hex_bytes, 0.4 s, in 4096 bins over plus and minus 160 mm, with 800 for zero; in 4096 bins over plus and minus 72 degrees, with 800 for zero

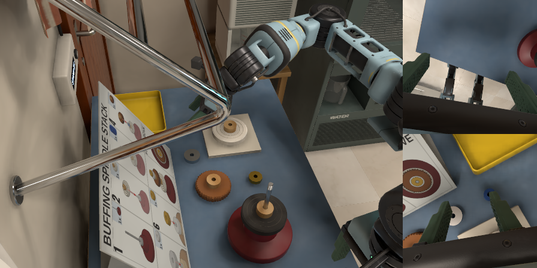R -12 715 759, -57 82 7, 11 -1 99, 56. L 239 552 226, 0 100 0, -34 0 94, 110. Base. Camera 828, 1 72 69, 100 -2 0

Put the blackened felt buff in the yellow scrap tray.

7104AB51A8008008007ED800800800800800800000800800800
